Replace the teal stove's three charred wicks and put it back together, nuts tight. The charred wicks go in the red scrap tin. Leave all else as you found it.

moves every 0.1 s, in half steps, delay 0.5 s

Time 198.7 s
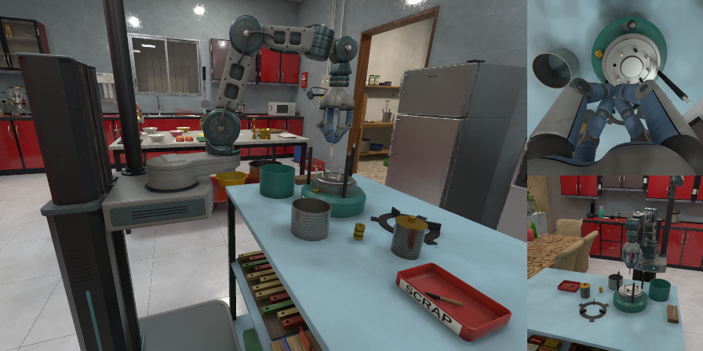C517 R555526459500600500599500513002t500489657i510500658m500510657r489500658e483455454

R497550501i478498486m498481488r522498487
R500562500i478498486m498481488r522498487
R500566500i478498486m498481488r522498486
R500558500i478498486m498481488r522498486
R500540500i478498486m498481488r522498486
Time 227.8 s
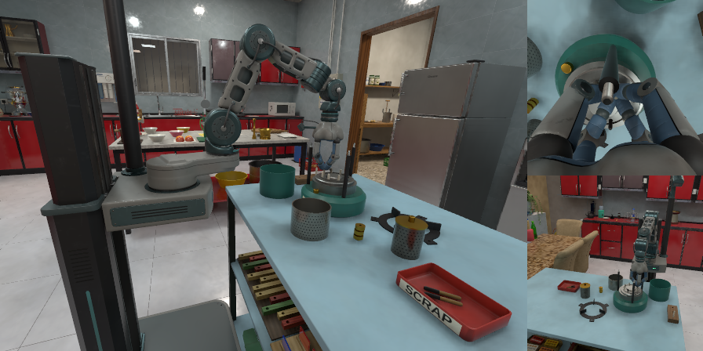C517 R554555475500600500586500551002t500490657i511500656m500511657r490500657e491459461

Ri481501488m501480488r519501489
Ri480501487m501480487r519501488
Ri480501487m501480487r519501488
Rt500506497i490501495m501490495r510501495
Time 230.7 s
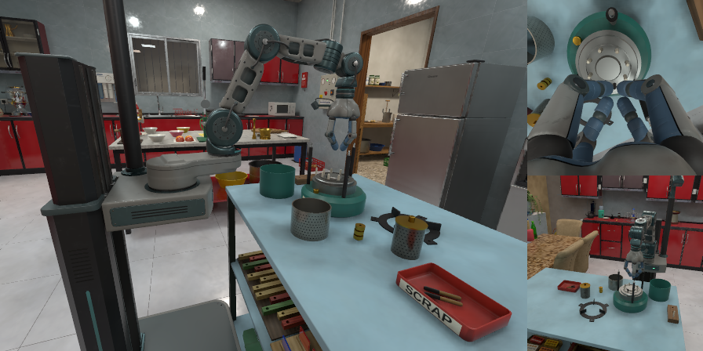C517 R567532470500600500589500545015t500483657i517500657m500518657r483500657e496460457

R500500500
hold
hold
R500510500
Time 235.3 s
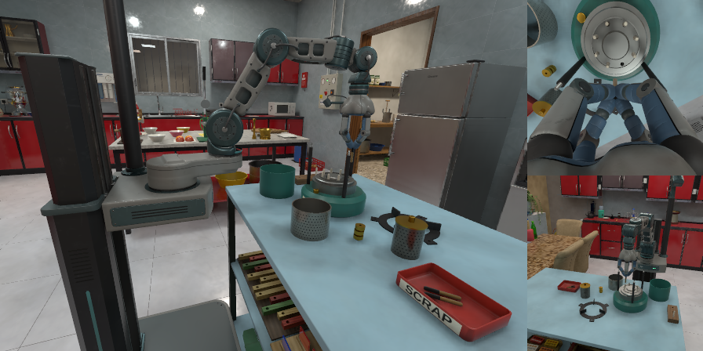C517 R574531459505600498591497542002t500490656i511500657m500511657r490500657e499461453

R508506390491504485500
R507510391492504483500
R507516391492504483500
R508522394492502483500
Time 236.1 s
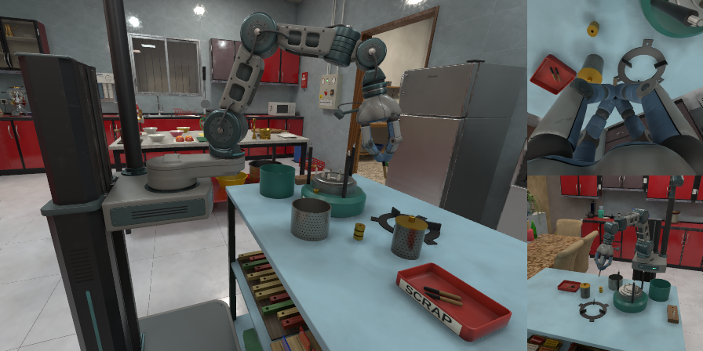C517 R579533413526596487590481539002t500490656i511500657m500511657r490500657e493457437

R502552402492504483500
R501558406492504483500
R501562410492502483500
R501564410495502482500
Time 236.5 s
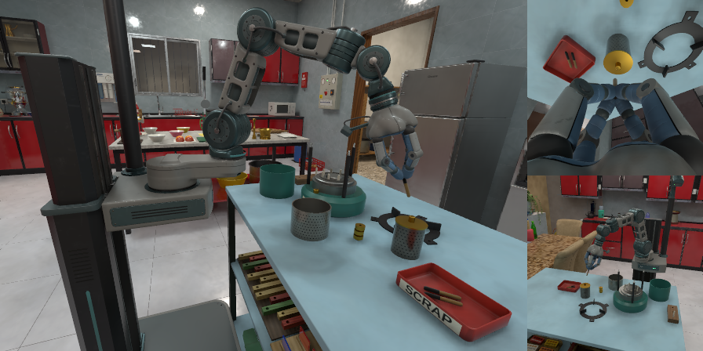C517 R581539391536591482588473538002t500490656i511500657m500511657r490500657e494458429

R502564413495502482500
R500556421494502484500
R501548435494502489500
R501534454497502492500
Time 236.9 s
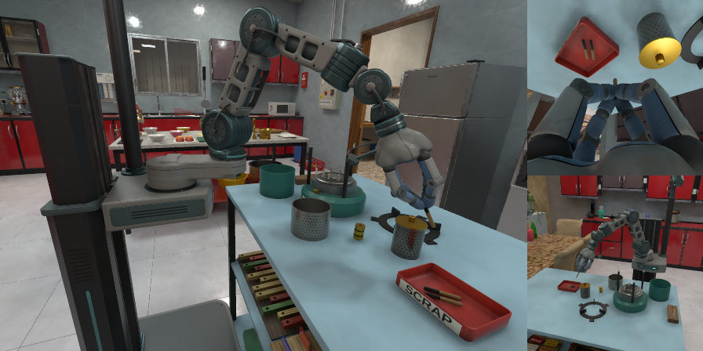C517 R582550371546585476585465538002t500490656i511500657m500511657r490500657e498461418

R502520472498502495500
R500508489
hold
hold
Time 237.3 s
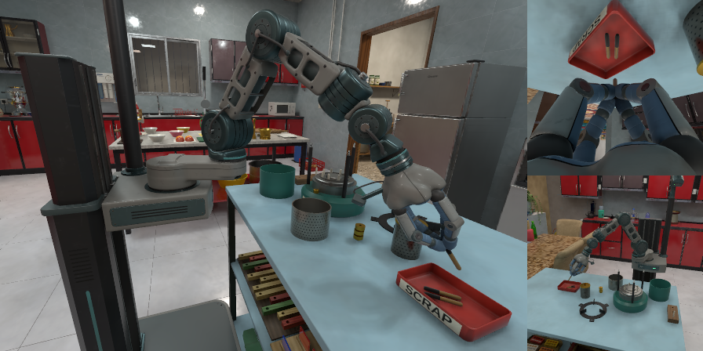C517 R582562354555579472582457539002t500490656i511500657m500511657r490500657e502467405

R500500500
hold
R500504500
R500512500
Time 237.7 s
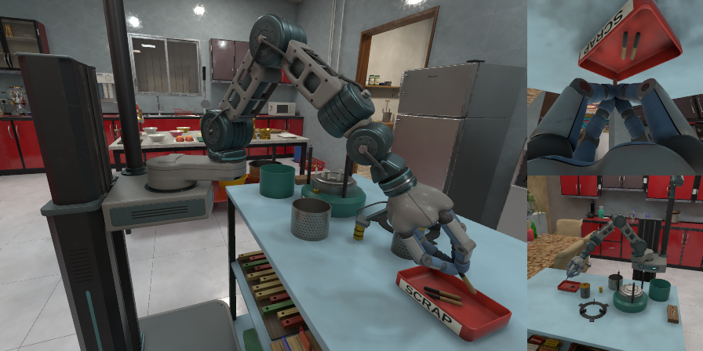C517 R582566348557577471581455538002t500490656i511500657m500511657r490500657e503469402

R500522500
R500534500
R499538502
R500532500
R500524500
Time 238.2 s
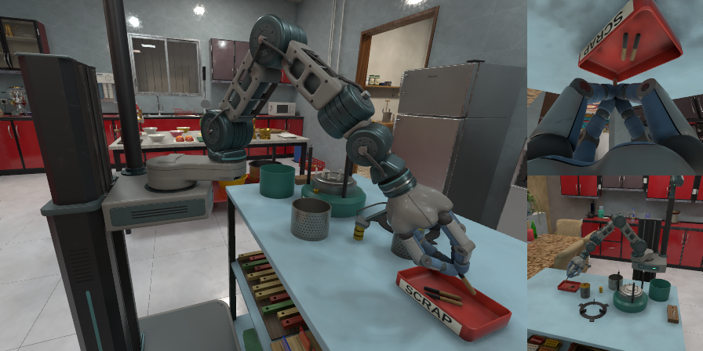C517 R582567348557577471581455538002t500490656i511500657m500511657r490500657e504469401

R500516500
R499512502
hold
hold
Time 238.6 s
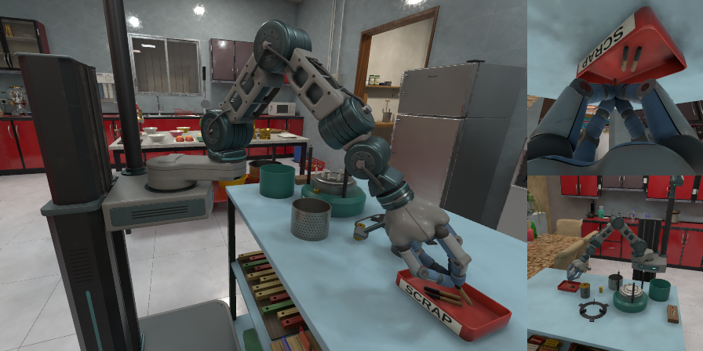C517 R582574349557577471581455538002t500490656i511500657m500511657r490500657e506473399

hold
Rt500506497i489500494m500490494r510500494
Rt500501500i499500500m500501500r499500500
Rt500498500i502500500m500502500r498500500
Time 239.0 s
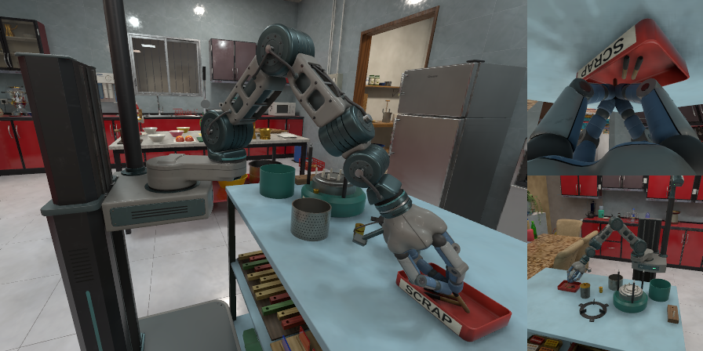C517 R582577349557577471581455538002t500490656i511500657m500511657r490500657e507474398

Rt500496500i504500500m500504500r496500500
Rt500496499i504500499
hold
Rt500498500i502500500r498500500
Rt500498501i502500500m500501500r498500500
Rm500501500
hold
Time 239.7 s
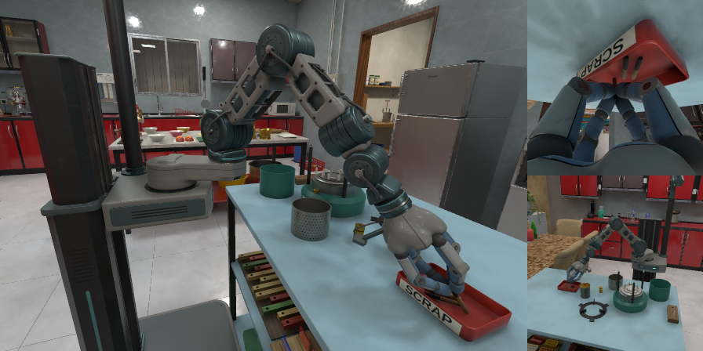C517 R582577349557577471581455538010t500486657i514500657m500515657r486500657e507474398

Rm500501500
hold
hold
R500490500
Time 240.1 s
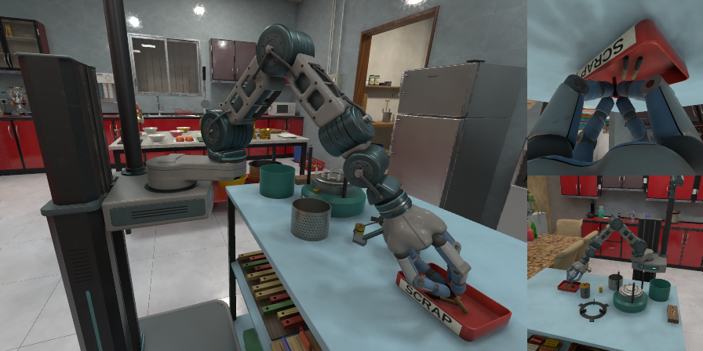C517 R582577349557577471581455538013t500484657i517500657m500516657r484500657e507474398

R500474500
R500450504
R499432513t500499500i501500500m500501500r499500500
R497422536504500502500
R494422561507502503500
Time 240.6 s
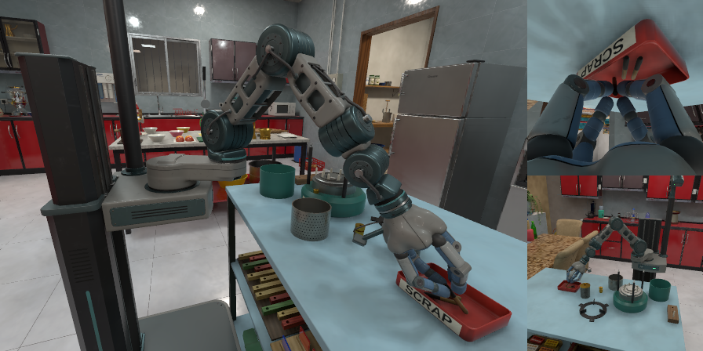C517 R582576349557577471581455538015t500483657i517500657m500517657r483500657e507474398

R494436587508504506500
R493450600507504508500
R494460607509504509500
R493462609509506509500
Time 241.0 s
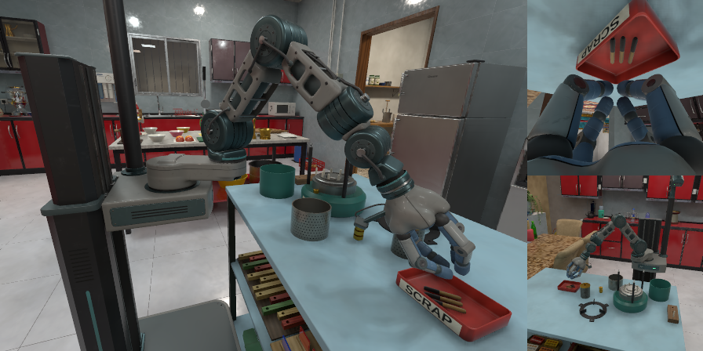C517 R582563352557577471581455538016t500483657i518500657m500518657r483500657e502467405

R493462609509506509500
R493462609509504509500
R491462608509504509500
R491462608509506509500
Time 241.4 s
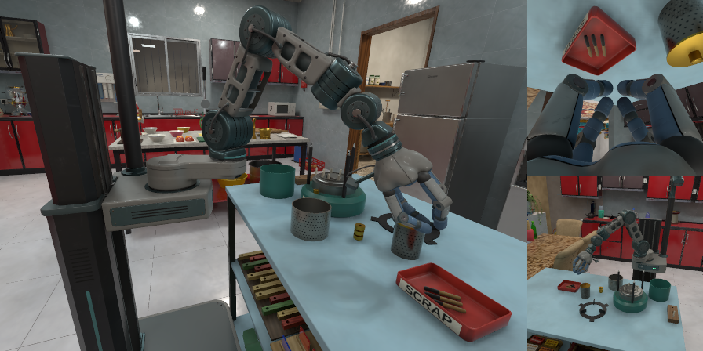C517 R580552371553581474584456533016t500482657i518500657m500518657r482500657e495460420

R493462609507506508500
R493462609507506508500
R492462606509504509500
R492460606509504509500
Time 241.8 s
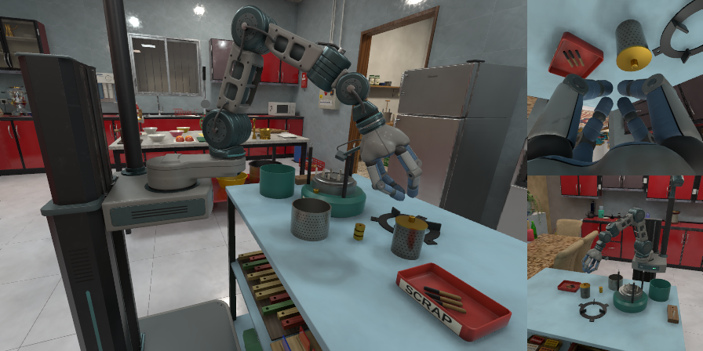C517 R578544393547585478587459527016t500482657i518500657m500518657r482500657e488456434

R494462607507504508500e486500546
R493462609507506508500
R491462608507506508500
R493464604509506509500
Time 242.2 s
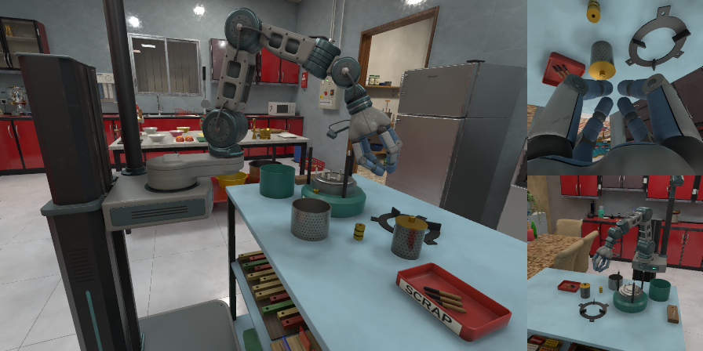C517 R576536415542589481590462521016t500482657i518500657m500518657r482500657e482454444

R494470607509506509500
R492478610509506509500
R491488612507506508500
R489498611507506508500
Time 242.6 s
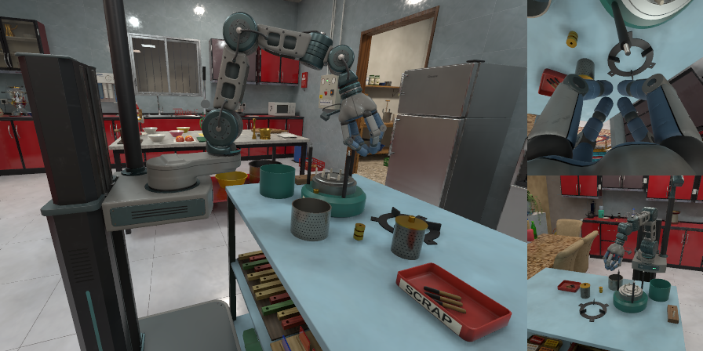C517 R573528438536592484593466516016t500482657i518500657m500518657r482500657e480454453

R491510612508506510500
R492520610508506510500
R492532606509506509500
R491540603507504508500
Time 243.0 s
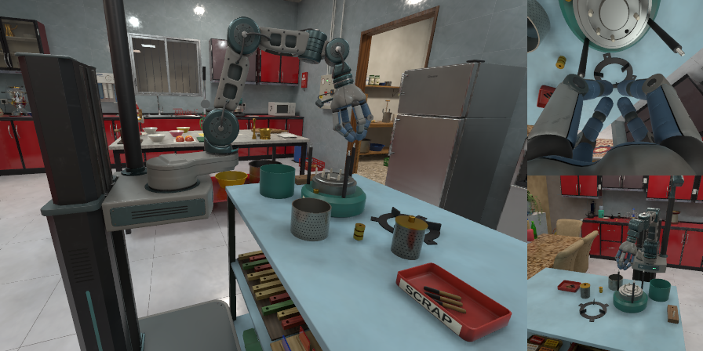C517 R571523461530595489595471510016t500482657i518500657m500518657r482500657e481455460

R491548599507504508500
R492556595507506508500
R491562594507506508500
R491562593507506508500
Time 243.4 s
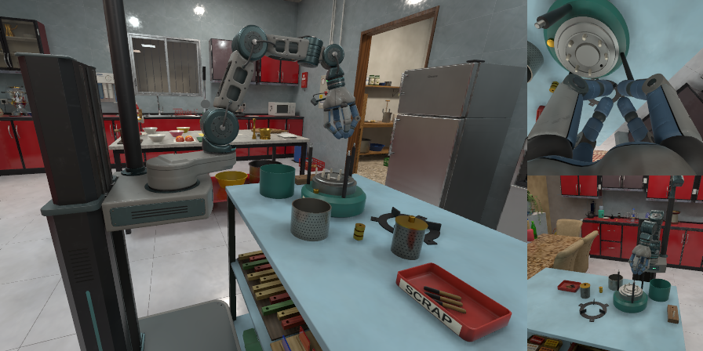C517 R569527484523597493597477504016t500482657i518500657m500518657r482500657e485458469

R491562593509504509500
R491562593509504509500
R491562593507506508500
R492560591507506508500
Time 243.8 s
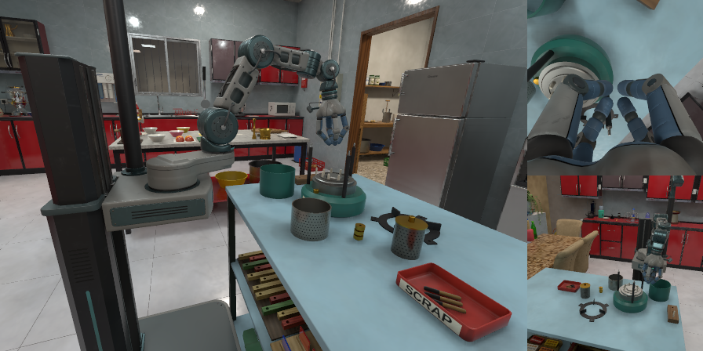C517 R566538504517599496599483499016t500482657i518500657m500518657r482500657e490464478

R494556583508504506500
R496546568506504505500
R497532547
R498520530504502502500
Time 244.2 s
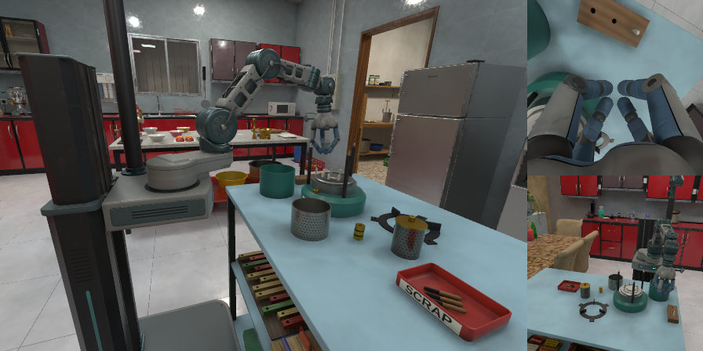C517 R564551524510599500599490494016t500482657i518500657m500518657r482500657e497472487

R501508513
hold
hold
hold
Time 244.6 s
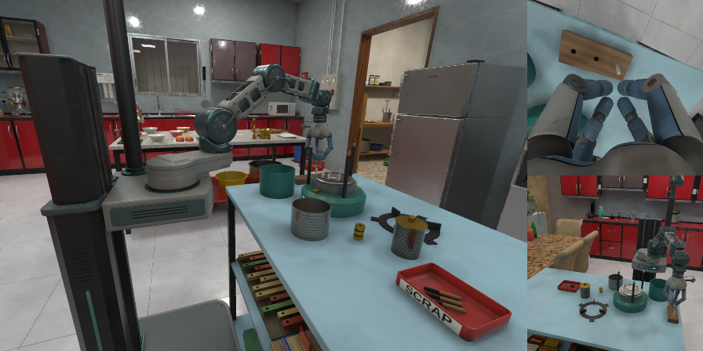C517 R562561538506600503599494491016t500482657i518500657m500518657r482500657e501481495

hold
R500512500
R498524499
R498540499
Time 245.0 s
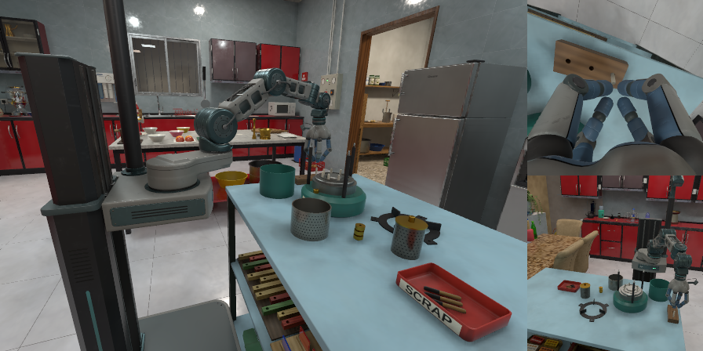C517 R562562540506600504599495490016t500482657i518500657m500518657r482500657e502483495

R500548500
R500542500
R500528500
R500512500
hold
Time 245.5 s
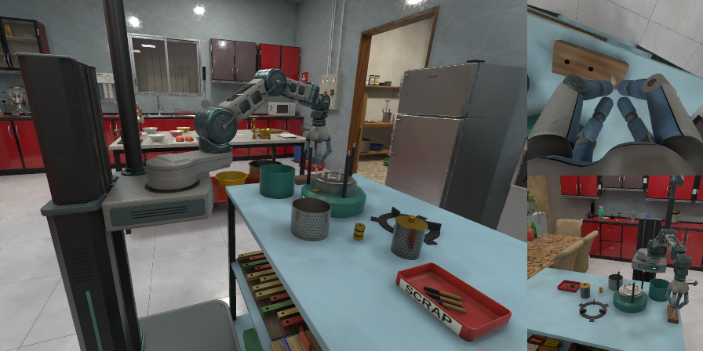C517 R562566540506600504599495490016t500482657i518500657m500518657r482500657e502484496

hold
Rt500504500i496500500m500496500r505500500
hold
Rt500504500i496500500m500496500
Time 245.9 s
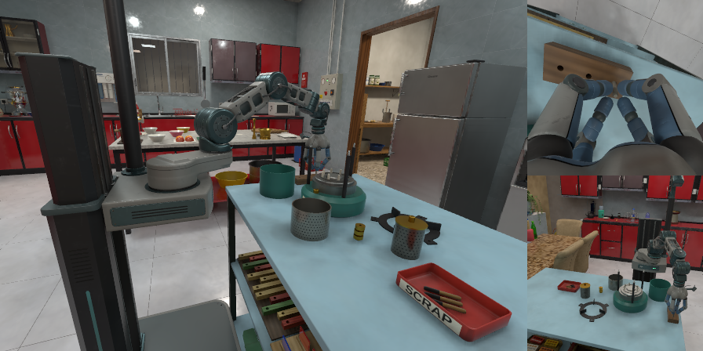C517 R562573540506600504599495490016t500482657i518500657m500518657r482500657e503486496

Rt500504500i496500500m500496500r505500500
Rt500504500i496500500m500496500r505500500
Rt500504500i496500500m500496500r505500500
Rt500502499i497500498m500496498r504500498
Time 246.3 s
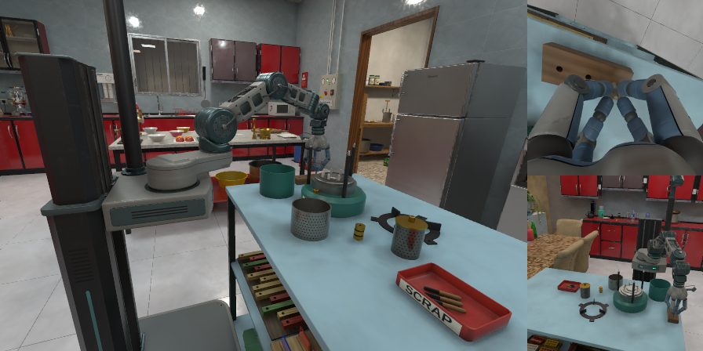C517 R562573540506600504599495490011t500485657i516500657m500515657r485500657e503486496

Rt500507495i489500493m500488493r512500492
Rt500512492i481500488m500481488r519500487
Rt500513493i480500488m500480488r520500487
Rt500512493m500481488
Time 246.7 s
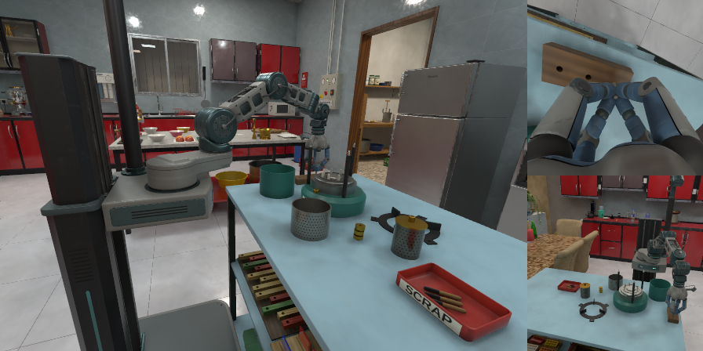C517 R562573540506600504599495490005t500488658i513500658m500513658r489500658e503486496

hold
hold
R500488500
R501472498
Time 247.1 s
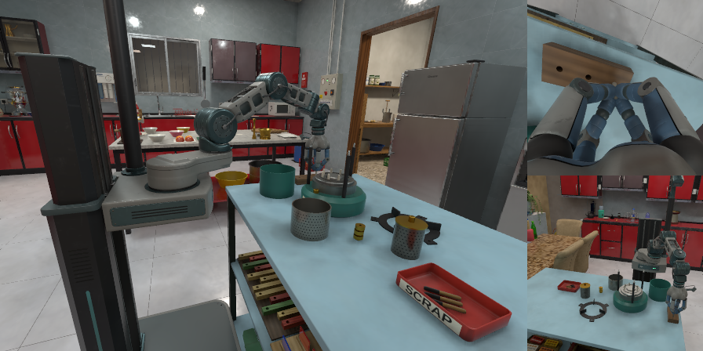C517 R562573540506600504599495490002t500490656i512500656m500511657r490500657e503486496

R501448498
R501430494
R503428473
R506434448499498502500
R510442419e487458455
R513448403500498500500
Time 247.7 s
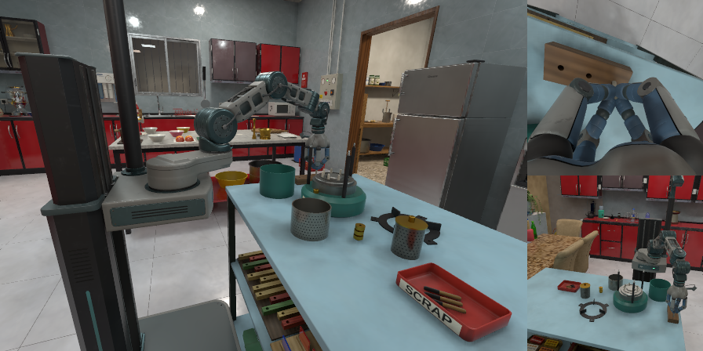C517 R562570540506600504599495490002t500490656i511500656m500511657r490500657e502484495

R512450396500498500500
R513450394
R514450395499498502500
R514450396
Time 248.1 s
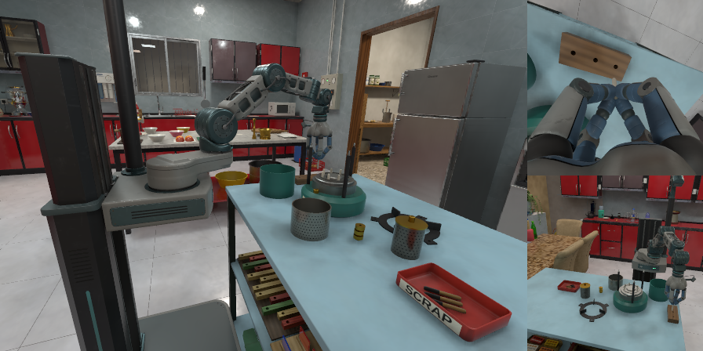C517 R563555533506600504599495491002t500490656i511500656m500511657r490500657e500476489

R514450395500498500500
R515452393500498500500
R515454393497498501500
R514456395497498501500
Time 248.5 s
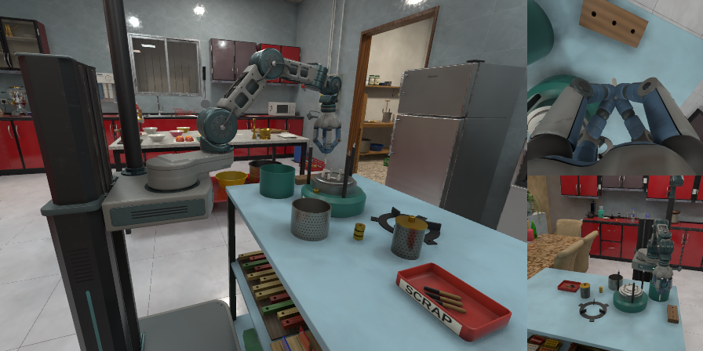C517 R566545511506600505600495492002t500490656i511500656m500511657r490500657e497467476

R515462404
R513468418500498500500
R511478441
R506488463
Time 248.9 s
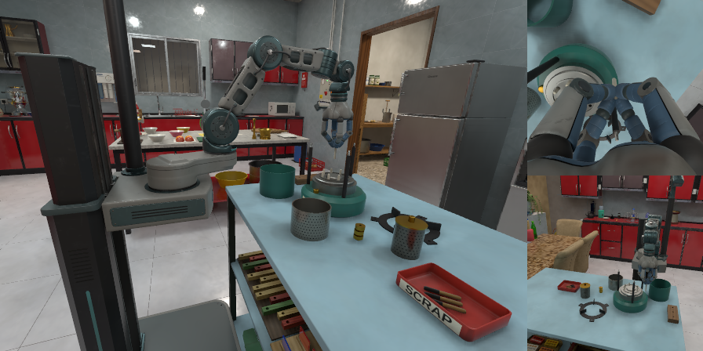C517 R569535489506600505600494494002t500490656i511500656m500511657r490500657e496463465

R503496484
R500498496
hold
hold
